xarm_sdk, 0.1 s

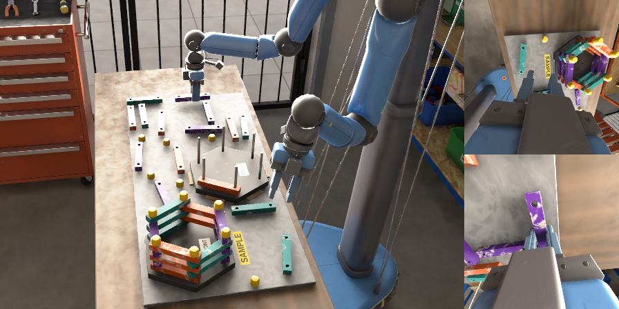R 495 -341 915, 0 0 -100, 2 -100 0, 21. L 397 437 1115, 24 16 -96, 95 -25 19, 32. Base. Camera 743 1385 2020, -18 -76 -62, -98 19 4
right.set_servo_cartesian([495.3, -341.2, 915.4, 180.0, 0.0, 1.1])
right.set_gripper_position(189)
left.set_servo_cartesian([397.4, 437.2, 1115.0, 168.7, -12.5, 77.4])
left.set_gripper_position(289)
base.move(0.0, 0.0, 0.0)

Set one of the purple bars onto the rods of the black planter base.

right.set_servo_cartesian([489.4, -322.3, 947.1, 180.0, 0.0, 5.1])
right.set_gripper_position(0)
left.set_servo_cartesian([397.2, 437.4, 1115.0, 168.7, -12.4, 77.4])
base.move(-0.1, 0.2, 0.0)
